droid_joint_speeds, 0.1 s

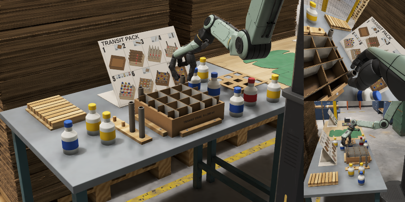R joints 18 17 77 31 -72 -59, 644 -65 122, 2 -1 -100, 80 59 1, 32, tips 19 30 149, 31 81 150, 8 81 150, -13 50 72. Torso joints 828. Base. Camera -815 994 780, 78 -48 -39, -53 -85 -2

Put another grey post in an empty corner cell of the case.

[-0.06, -0.03, 0.55, -0.06, -0.44, 0.24, 0.69, 0.000, 0.000, 0.000, 0.000, 0.000, 0.000, 0.000, 0.000, 0.000, 0.000, 0.005, 0.015, 0.000, 0.000, 0.000, 0.00]
